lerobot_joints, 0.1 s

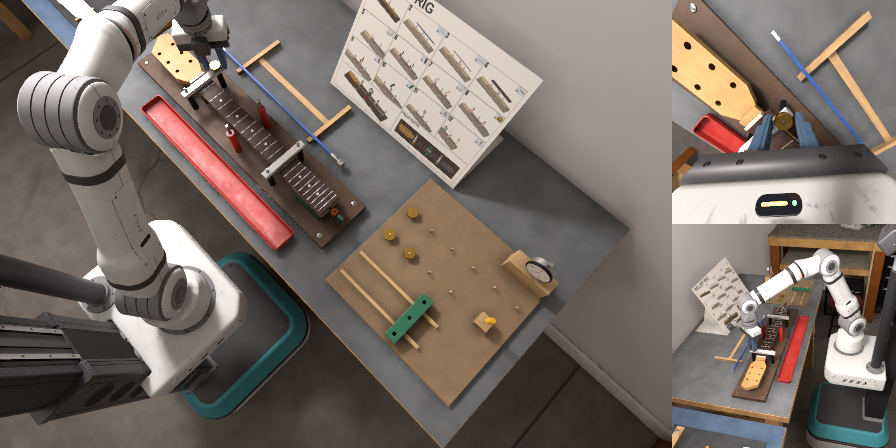R joints -37 22 91 0 67 -14, 495 322 92, 0 0 -100, 77 -63 0, 32. Torso joints 355. Camera 251 -363 891, 20 23 -95, 72 -70 -2
{"j1.pos": -36.6, "j2.pos": 21.9, "j3.pos": 90.9, "j4.pos": -0.1, "j5.pos": 67.0, "j6.pos": -14.2, "grip.pos": 29, "t1.pos": 355.4}

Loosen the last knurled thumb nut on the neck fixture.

{"j1.pos": -36.5, "j2.pos": 22.0, "j3.pos": 90.9, "j4.pos": 0.0, "j5.pos": 67.0, "j6.pos": 17.5, "grip.pos": 29, "t1.pos": 355.4}
